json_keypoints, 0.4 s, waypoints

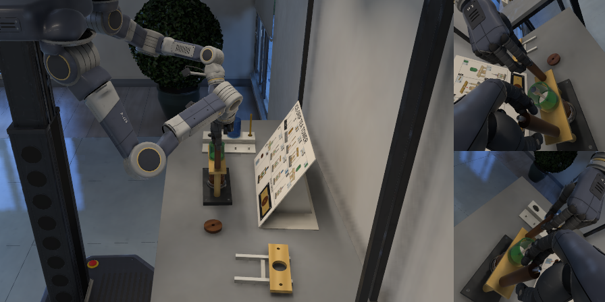R 447 -9 225, 1 -2 -100, -6 100 -2, 25, tips 15 27 124, 24 67 125, 6 67 125, -10 40 60, -22 41 54. L 449 137 221, 0 1 -100, -24 97 1, 26, tips 15 -26 124, 24 -67 125, 6 -67 125, -10 -41 62, -22 -40 56. Base. Camera 384 -1287 939, 6 86 -50, 100 -6 2
{"right": {"points": [446.1, -6.7, 344.6, 448.4, -31.2, 225.0, 445.8, 13.9, 224.2], "thumb": [15.5, 27.1, 123.6], "index": [24.1, 67.3, 125.4], "middle": [6.0, 67.2, 124.9], "ring": [-9.9, 40.0, 60.2], "little": [-22.1, 41.0, 54.3]}, "left": {"points": [449.5, 136.2, 341.0, 443.7, 159.7, 221.2, 454.7, 115.2, 220.7], "thumb": [14.7, -26.3, 124.2], "index": [24.2, -67.1, 125.4], "middle": [6.1, -67.2, 125.5], "ring": [-9.8, -40.6, 62.3], "little": [-22.0, -40.1, 55.6]}, "base": [0.0, 0.0, 0.000]}

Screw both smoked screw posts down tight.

{"right": {"points": [446.6, -6.8, 345.1, 464.6, -22.2, 225.3, 429.4, 7.6, 225.0], "thumb": [15.3, 26.7, 123.6], "index": [23.6, 66.0, 125.2], "middle": [5.9, 66.9, 124.8], "ring": [-10.0, 40.1, 63.2], "little": [-21.1, 39.3, 58.6]}, "left": {"points": [447.9, 135.3, 340.4, 427.7, 147.8, 220.5, 466.7, 123.3, 220.2], "thumb": [14.8, -26.4, 124.2], "index": [24.2, -67.2, 125.4], "middle": [6.1, -67.3, 125.4], "ring": [-9.8, -40.9, 65.9], "little": [-21.8, -39.8, 58.1]}, "base": [0.0, 0.1, 0.000]}
